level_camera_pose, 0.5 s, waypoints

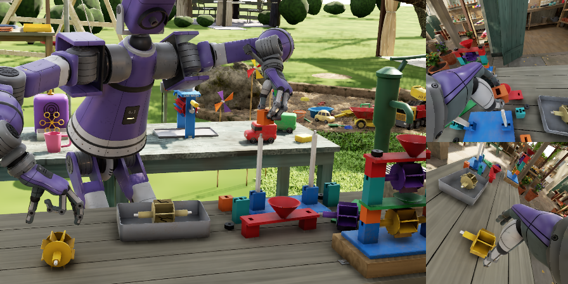R -350 545 1327, 0 100 7, 99 0 11, 93, tips 15 -8 124, 24 101 125, 6 100 126, -10 40 67. L 166 360 1703, -32 91 -25, -61 0 79, 25, tips 15 -27 124, 24 -66 125, 6 -67 125, -10 -43 55. Base. Camera 665, 1 25 97, 100 -4 0
R412636582500600507599500511093t500500500i500500500m500500500r500500500 L542590676468591475439500579025t500500500i500500500m500500500r500500500 B500500500

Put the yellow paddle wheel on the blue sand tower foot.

R413640582500600507600500509093i500500501 L542590676468591475438500579010t503480494i498511497m500509497
